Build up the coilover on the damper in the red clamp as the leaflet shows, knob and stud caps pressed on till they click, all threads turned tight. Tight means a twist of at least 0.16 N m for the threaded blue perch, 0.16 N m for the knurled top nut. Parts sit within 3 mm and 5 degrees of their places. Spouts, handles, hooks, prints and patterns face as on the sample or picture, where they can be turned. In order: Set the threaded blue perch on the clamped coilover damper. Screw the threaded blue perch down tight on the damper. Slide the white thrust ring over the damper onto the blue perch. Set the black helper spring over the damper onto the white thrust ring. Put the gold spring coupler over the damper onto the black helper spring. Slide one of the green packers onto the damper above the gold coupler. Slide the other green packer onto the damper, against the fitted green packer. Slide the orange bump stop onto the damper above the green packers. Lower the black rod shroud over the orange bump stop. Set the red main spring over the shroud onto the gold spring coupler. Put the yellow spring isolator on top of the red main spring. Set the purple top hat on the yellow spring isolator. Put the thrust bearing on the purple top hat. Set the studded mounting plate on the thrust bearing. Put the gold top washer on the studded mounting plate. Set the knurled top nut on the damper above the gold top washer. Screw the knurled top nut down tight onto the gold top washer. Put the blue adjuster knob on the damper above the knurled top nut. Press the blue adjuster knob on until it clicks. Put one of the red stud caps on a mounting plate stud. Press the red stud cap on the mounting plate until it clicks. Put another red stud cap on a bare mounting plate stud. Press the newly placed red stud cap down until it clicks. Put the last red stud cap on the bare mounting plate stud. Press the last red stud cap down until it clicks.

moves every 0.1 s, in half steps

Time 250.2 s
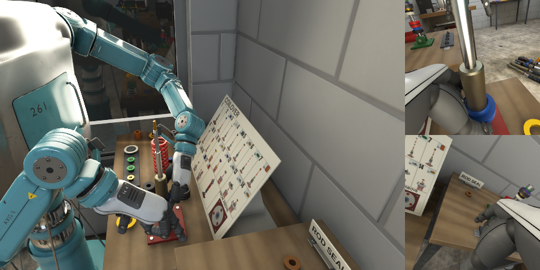C531 R476601332502599514599500484072t515488623i516605624m506544574e399602315 L473631384451585480462500593037t515489625i515419625m507456574e458570477

Lt500497500i501500500
Lt500499500i500503500
Lt501488499i501514499m500500498
Lt501477497i502525496m500500497
Lt502472495i503530494m500500497
L500500500500506500500m500500497
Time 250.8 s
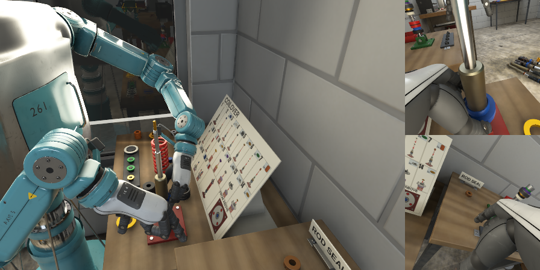C531 R476601332502599514599500484072t515488623i516605624m506544574e399602315 L473631384451585480463500593034t515487625i515420625m507456571e458570477

L502502500500520500500t502471494i503531493m500500497
L502502498502538500500m500500497
L502502496502554500500m500500497
L501502494502566500500
